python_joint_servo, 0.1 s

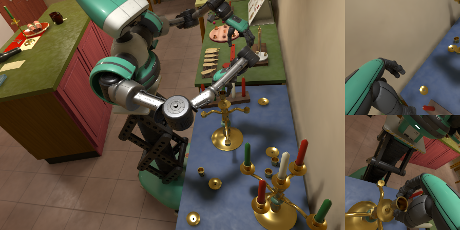R joints 82 28 -76 81 118 -107 -100, 409 -70 314, -1 1 -100, -94 34 2, 23, tips 15 27 124, 24 64 126, 6 66 125, -10 42 56, -22 42 51. L joints 63 51 -41 117 63 -90 31, 479 166 399, 1 1 -100, -94 35 0, 73, tips 14 -3 124, 24 -91 126, 6 -91 125, -10 -40 66, -22 -39 59. Torso joints 342. Base. Camera 503 -861 1022, -29 65 -70, 96 20 -22
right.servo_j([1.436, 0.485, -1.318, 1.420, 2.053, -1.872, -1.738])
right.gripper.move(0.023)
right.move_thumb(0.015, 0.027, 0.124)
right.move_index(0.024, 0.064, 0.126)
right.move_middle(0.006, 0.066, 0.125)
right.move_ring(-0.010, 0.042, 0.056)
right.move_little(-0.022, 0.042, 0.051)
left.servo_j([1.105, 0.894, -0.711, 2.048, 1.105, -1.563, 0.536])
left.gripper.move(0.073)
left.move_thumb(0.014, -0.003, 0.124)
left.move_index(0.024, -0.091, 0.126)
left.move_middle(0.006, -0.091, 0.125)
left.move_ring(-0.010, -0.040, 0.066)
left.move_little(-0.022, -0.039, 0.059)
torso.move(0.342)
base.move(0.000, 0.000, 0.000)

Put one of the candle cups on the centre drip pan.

right.servo_j([1.436, 0.484, -1.317, 1.414, 2.052, -1.874, -1.742])
right.gripper.move(0.008)
right.move_thumb(0.017, 0.043, 0.120)
right.move_index(0.023, 0.055, 0.123)
right.move_middle(0.006, 0.060, 0.123)
right.move_little(-0.021, 0.042, 0.051)
left.move_thumb(0.015, -0.002, 0.124)
left.move_index(0.024, -0.092, 0.126)
left.move_ring(-0.010, -0.041, 0.066)
